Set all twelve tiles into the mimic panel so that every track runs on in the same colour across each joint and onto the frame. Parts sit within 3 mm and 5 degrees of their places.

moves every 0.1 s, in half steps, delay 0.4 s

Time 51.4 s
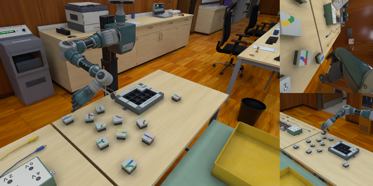C532 R417648441444577530453501412039t516509624i515584625m506544574r490540566l478539559e397589503

R495500496498504501500
hold
R500498504
hold
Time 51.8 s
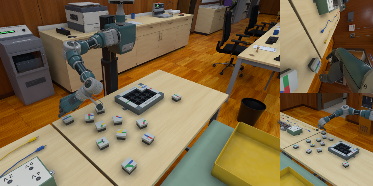C532 R407650432453578542434500425039t516509624i515584625m506544574r490540566l478539559e404588499

hold
R500500504
R497516513500502500500
R495532521
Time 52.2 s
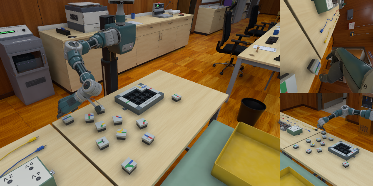C532 R407650431453578542432500426039t516509624i515584625m506544574r490540566l478539559e405588499

R496540518500502500500
R499534512t500503500i500497500
R501522506t500508500i500491500
R500512504t500503500i500495500
Rt500508499i501492499m500500499r500500499
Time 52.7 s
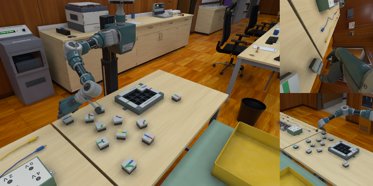C532 R406654433454577543432500427039t516509624i515584625m506544574r490540566l478539559e405589499

Rt501520497i502481497m500500497r500500497l501500498
Rt502531492i503471492
Rt502531492i503471492m500500497r500500497l501501497
Rt503533490i504469490m500500497r500500497
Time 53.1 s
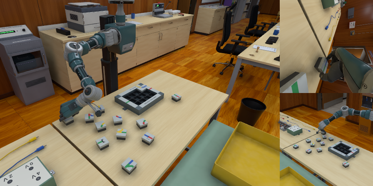C532 R406659434454577543432500427031t516515624i515578625m506544574r490540566l478539559e405590499

Rt502531491i504470491m500500497r500500497l500500498
R499496503t502527493i503474493m500500497r500500497l500500498
R499480503t502524494i503475494m500500497r500500497l500500498
R499462503t501522495i503478495m500500497l500501498
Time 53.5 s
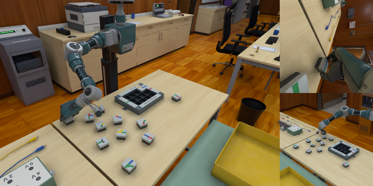C532 R406659434454578543432500427025t515519624i515574625m506544571r490540563l479539557e405590499

R500442504500498500500t501520496i502480496m500500497r500501498l500501498
R504434507500494500500t501518496i502482496m500500497l500501498
R513442512500482500500t501517497i502483497m500501498
R522460516501468502500t501516497r499501499l500501499
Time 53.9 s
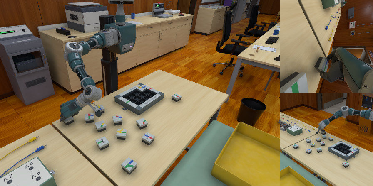C532 R406658434454577543432500427025t516519624i515575625m506544567r491540559l479540554e405590499

R531480522501462502500t501518497i501481496
R540494527500460500500t501519496i501480495r499501499
R546498528500460500500
R548498529500460500500i502482496r500502499
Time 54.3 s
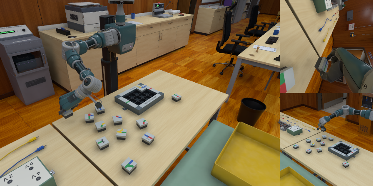C532 R407647435452578540436500423026t515518624i516575625m506544563r491541557l478541552e400589501

R548500529500460500500
R548500529500460500500
R548498529500460500500
R549498531500462500500
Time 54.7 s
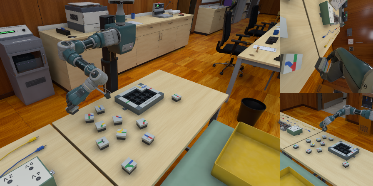C532 R414644438442577525460500408027t515518624i515574625m506545563r490542556l478542551e393590505

R547500530502462499500e483512515
R547500530502460499500e482514518
R547498530499460498500
R547496530499460498500
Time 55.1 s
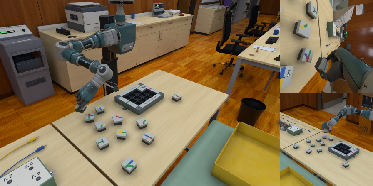C532 R424644443437577507488499401027t515518624i515574625m506545563r490543556l478542551e389591508

R545500531500460500500
R546500528500460500500
R546498528500460500500
R544498529500460500500
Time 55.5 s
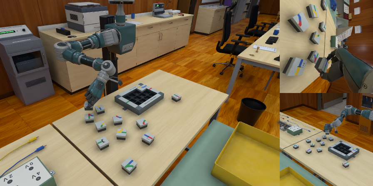C532 R435644448438578490516500401027t515518624i515574625m506545563r490543556l478542551e386593511

R544498529502460499500
R544500529501460497500
R544498529499460498500t500518496e486512516
R544498529499460498500
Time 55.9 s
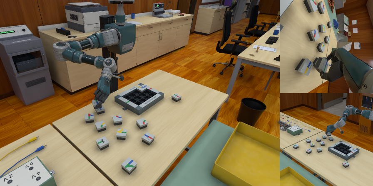C532 R444644453443577472543500410027t515518624i515574625m506545563r490543556l478542551e383594513

R546498528500460500500
R543500527500460500500
R546498528500460500500t502520496i503481496
R543498527502460499500
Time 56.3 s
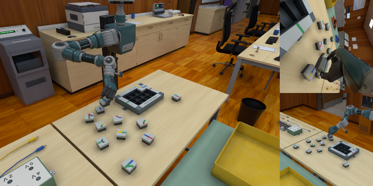C532 R454645458453578458567500426027t515518624i515574625m506545563r490543556l478542551e381595515

R543500527502460499500
R543500527499460498500i502480495
R545498527499460498500t502521496
R545498527500460500500e498502501
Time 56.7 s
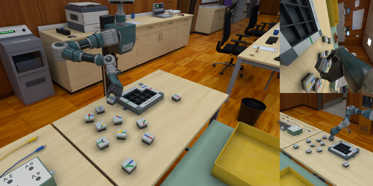C532 R464644462467577446585500448027t515518624i515574625m506545563r490543556l478542551e379596517

R544498525500460500500e504504498
R544498525501460497500
R544498525501460497500
R542500526500460500500
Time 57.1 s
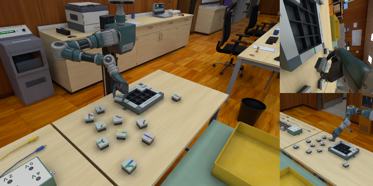C532 R474644467484578439597500474027t515518624i516574625m506545563r490543556l478542551e379595518

R544498525500460500500
R544500525500460500500
R546498524500460500500
R544500525500460500500
